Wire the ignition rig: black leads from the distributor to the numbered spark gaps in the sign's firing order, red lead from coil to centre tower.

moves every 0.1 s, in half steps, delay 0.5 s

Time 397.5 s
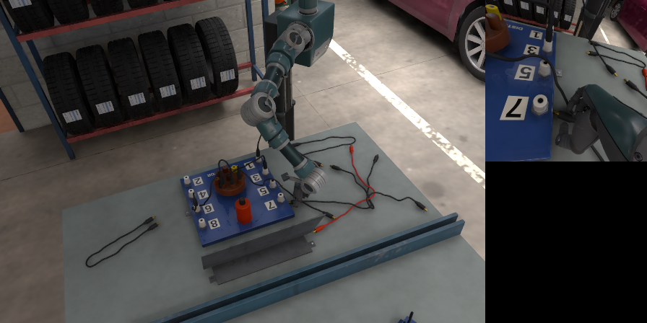C543 R525822534471595486507517598014t517527606i518567607m506544574r490540567l478539560e496717552

Rt501505500i500498503
hold
Rt500504500i499499504
R500508498t500503500i499504503
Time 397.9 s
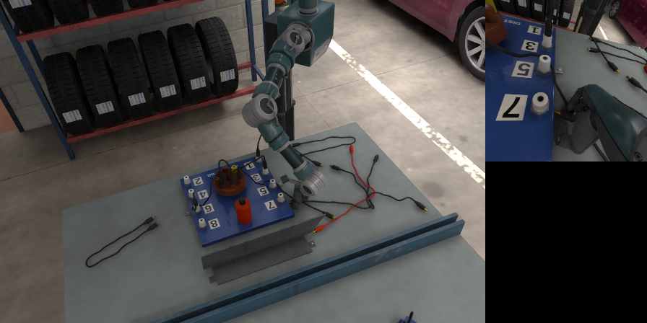C543 R525825535471595486508517598013t517527606i518565606m506544574r490540567l478539560e497719552

Rt500500499i499502502r500500499
Rt501507497i501495500m500500498r500500498l501500498
Rt501513493i501489497m500500497r500500497
R500506498t502516492i502486495m500500497r500500497l501500497
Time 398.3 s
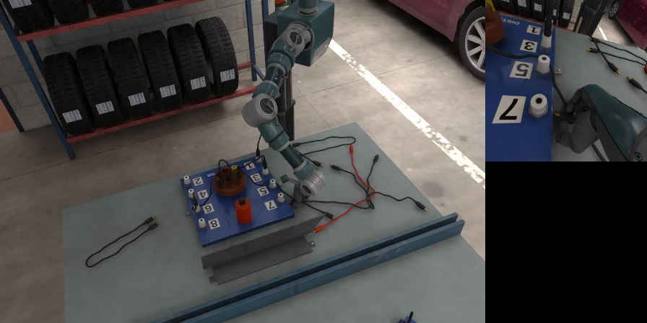C543 R525825536472595487508516598007t518530606i519561605m506544574r490540567l478539560e497719552

R500500498m500500497r500500497
R500492498t501516491m500500497r500500497l501500497
R500480498t501517490i503486494m500500497r500500497
R500466502t500517490i503485493m500500497r500500497l500500498
